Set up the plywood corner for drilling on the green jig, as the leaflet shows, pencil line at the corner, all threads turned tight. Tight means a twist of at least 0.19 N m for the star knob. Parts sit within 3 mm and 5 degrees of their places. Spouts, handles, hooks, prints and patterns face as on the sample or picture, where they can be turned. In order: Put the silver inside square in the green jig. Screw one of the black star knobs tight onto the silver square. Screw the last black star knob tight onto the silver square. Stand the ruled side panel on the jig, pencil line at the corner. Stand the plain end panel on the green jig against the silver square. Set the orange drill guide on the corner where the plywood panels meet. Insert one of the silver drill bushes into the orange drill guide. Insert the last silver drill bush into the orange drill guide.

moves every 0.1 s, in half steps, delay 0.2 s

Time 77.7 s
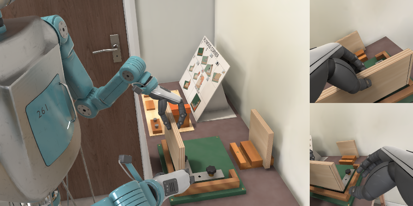C529 R498651420492557581599500510034t515522625i521571625m504571625e411636353 L504653481506596471401501485013t515467624i521440625m505440626e430651527

L499510498
L499506498500504500500
L497504497500508500500
L496502498500510500500
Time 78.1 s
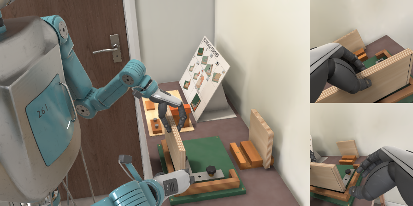C529 R498651420492557581599500510034t515522625i521571625m504571625e411636353 L504656481506596472401502485013t515467624i521440625m505440626e428651527

L495502497500510500500
L497504497500508500500
L500508500
L500510503498502501500
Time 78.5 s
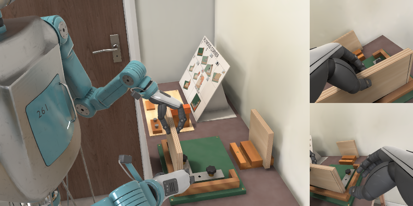C529 R498651420492557581599500510034t515522625i521571625m504571625e411636353 L503657480504596471400502492013t515467624i521440625m505440626e428651529

L498508504496500501500
L499508506494498499500
L501508507494496499500
L501508507494496499500
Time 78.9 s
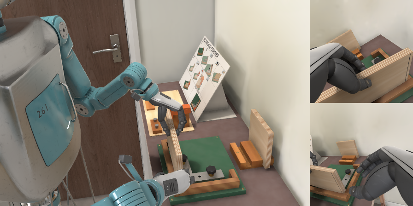C529 R498651420492557581599500510034t515522625i521571625m504571625e411636353 L503659481503595470400501493013t515467624i521440625m505440626e425651530

L501506507494498499500
L499508508
L499508508496498498500
L501508507496498498500
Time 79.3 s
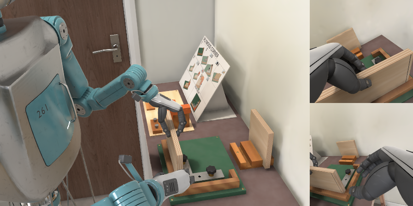C529 R498651420492557581599500510034t515522625i521571625m504571625e411636353 L504661482504594466400501491013t515467624i521440625m505440626e423652531

L499508506494500499500
L499508506
L499508506497500500500
L500510503
